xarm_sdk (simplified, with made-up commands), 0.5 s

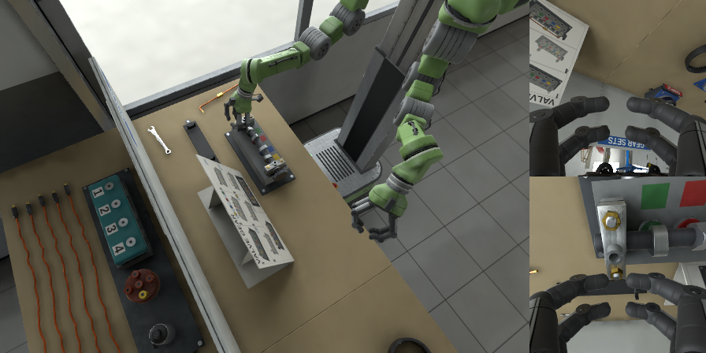R 660 -119 126, 34 -2 -94, 4 100 0, 17, tips 18 -16 131, 18 17 131, -18 16 130, -18 -16 131. L 584 520 328, 60 28 -75, -50 86 -7, 17, tips 19 17 131, 18 -17 131, -18 -16 130, -18 17 131. Base. Camera 960 580 1119, -26 -38 -89, -86 50 3
right.set_servo_cartesian([660.2, -119.2, 126.2, -179.9, 20.0, 177.7])
right.set_gripper_position(116)
right.move_thumb(18.4, -16.4, 130.7)
right.move_index(18.4, 16.8, 130.8)
right.move_middle(-18.4, 16.1, 130.3)
right.move_ring(-18.4, -16.3, 130.6)
left.set_servo_cartesian([583.7, 519.9, 328.2, -174.3, 41.3, -146.2])
left.set_gripper_position(118)
left.move_thumb(18.7, 16.5, 130.8)
left.move_index(18.4, -16.9, 130.9)
left.move_middle(-18.4, -16.3, 130.5)
left.move_ring(-18.4, 16.5, 130.6)
base.move(0.0, 0.0, 0.0)

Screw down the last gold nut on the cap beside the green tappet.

right.set_servo_cartesian([658.0, -114.9, 126.8, -180.0, 20.4, 192.6])
right.set_gripper_position(117)
right.move_index(18.4, 17.1, 130.9)
right.move_middle(-18.4, 15.8, 130.3)
right.move_ring(-18.4, -16.0, 130.6)
left.set_servo_cartesian([583.8, 519.9, 328.2, -174.3, 41.3, -146.2])
left.set_gripper_position(120)
left.move_index(18.4, -17.2, 130.8)
left.move_middle(-18.4, -16.1, 130.5)
left.move_ring(-18.4, 16.3, 130.7)
base.move(-0.3, 0.0, 0.0)
